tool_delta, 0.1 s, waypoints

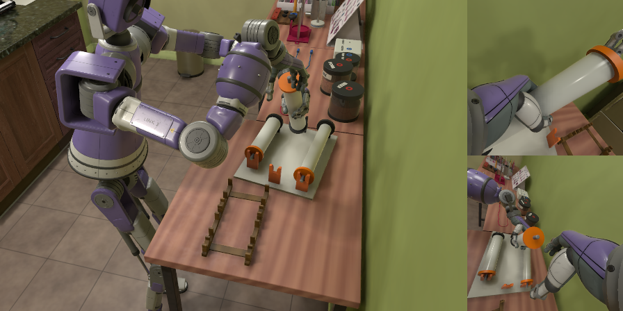R 134 578 985, 0 100 0, 78 0 62, 82, tips 15 -2 124, 21 95 126, 4 95 125, -12 95 122. L 182 735 1116, -37 51 -78, -91 -3 42, 14, tips 15 -32 122, 21 -64 123, 4 -58 124, -12 -62 119. Base. Camera 954, 0 64 77, 100 1 0

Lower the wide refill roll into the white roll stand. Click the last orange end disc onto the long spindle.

R493488510500501499501t500498500i500500500m500501500r500500500 L490500501501481499486t503481494i499516495m500501500r500502500 B500500500
